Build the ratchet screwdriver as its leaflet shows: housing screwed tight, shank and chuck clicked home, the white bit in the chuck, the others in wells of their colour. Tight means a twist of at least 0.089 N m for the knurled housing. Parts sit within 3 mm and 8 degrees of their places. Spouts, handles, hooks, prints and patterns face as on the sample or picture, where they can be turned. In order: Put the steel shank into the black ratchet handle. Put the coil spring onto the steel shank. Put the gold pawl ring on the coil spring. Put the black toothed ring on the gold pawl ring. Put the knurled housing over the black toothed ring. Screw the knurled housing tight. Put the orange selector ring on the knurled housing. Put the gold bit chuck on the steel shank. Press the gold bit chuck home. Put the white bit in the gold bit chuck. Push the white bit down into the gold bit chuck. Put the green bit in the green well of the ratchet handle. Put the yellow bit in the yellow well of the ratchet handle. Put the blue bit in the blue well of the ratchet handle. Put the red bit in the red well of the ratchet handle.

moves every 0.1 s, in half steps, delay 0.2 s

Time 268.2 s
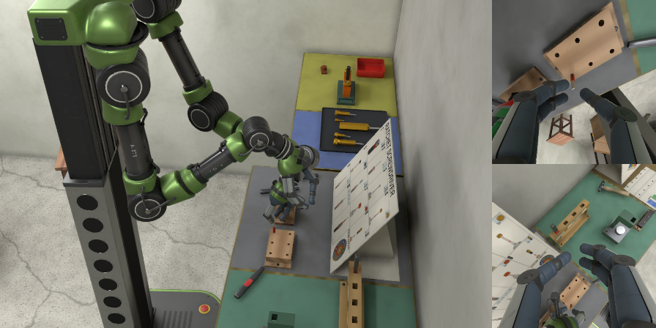C538 R536758542535582454421500439011t500488646i512517646m488514646e427752542 L517813584484598508426494433016t500518645i512484646m488484646e465743632

L498500501t500501501
L498514501i500499500m500499500
L498530501
L498546501
L498554501
L498550501
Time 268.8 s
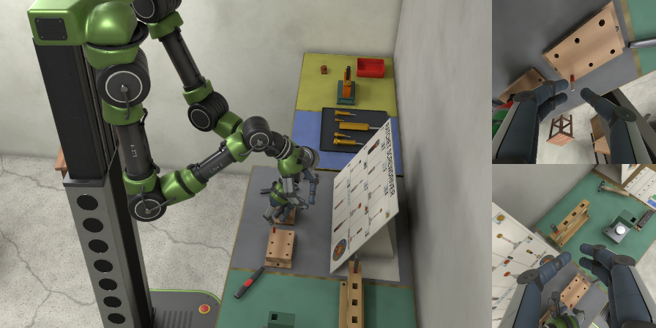C538 R536758542535582454421500439011t500488646i512517646m488514646e427752541 L517814584484598508426494433018t500518646i512483647m488483647e465743632

L497540503
L499524503
hold
L498504501
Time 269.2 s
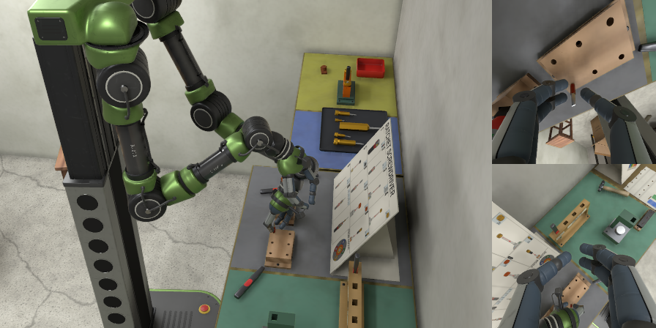C538 R536758542535582454421500439011t500488646i512517646m488514646e427752541 L517822584484598508426494433018t500518646i512483647m488483647e467742631

hold
hold
hold
Lt500496501m500503501
hold
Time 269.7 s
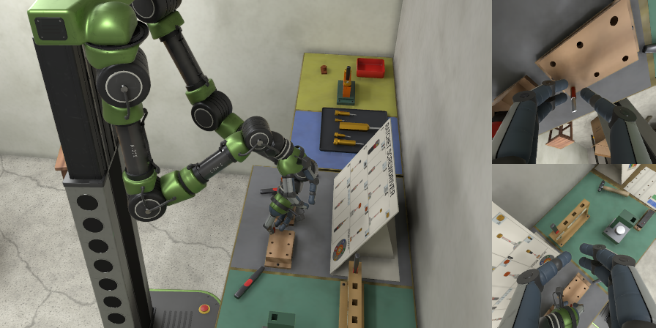C538 R536758542535582454421500439011t500488646i512517646m488514646e427752541 L517824584484598508426494433018t500518646i512483647m488483647e468741631

Lt500496500m500504500
Lt500494499m500505499
Lt500494499m500505499
Lt500494499m500505499
Lm500505499
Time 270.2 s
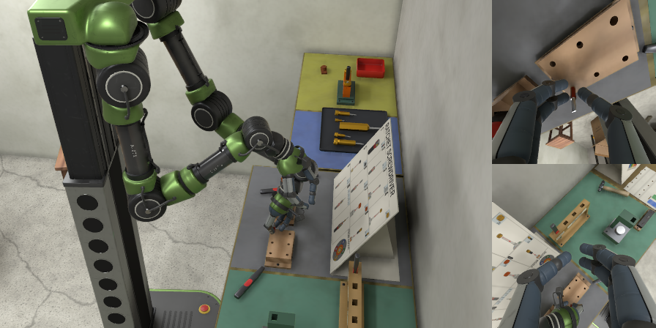C538 R536758542535582454421500439011t500488646i512517646m488514646e427752541 L517824584484598508426494433011t500513646i512483647m488487647e468741631

Lm500505499
Lt500497499m500506498
Lt500496498m500507497
Lt500495497
